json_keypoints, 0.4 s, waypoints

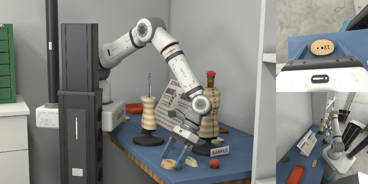R -357 -407 22, -28 45 -85, 85 53 0, 102. Base. Camera -1707 -550 495, 97 19 -17, 19 -98 1
{"arm": {"points": [-322.5, -460.6, 123.7, -408.5, -439.0, 22.3, -304.8, -374.2, 22.0]}, "base": [0.0, 0.0, 0.000]}

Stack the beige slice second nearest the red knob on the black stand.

{"arm": {"points": [-322.5, -460.3, 124.2, -392.3, -428.7, 22.7, -321.0, -384.1, 22.3]}, "base": [0.2, 0.0, 0.000]}
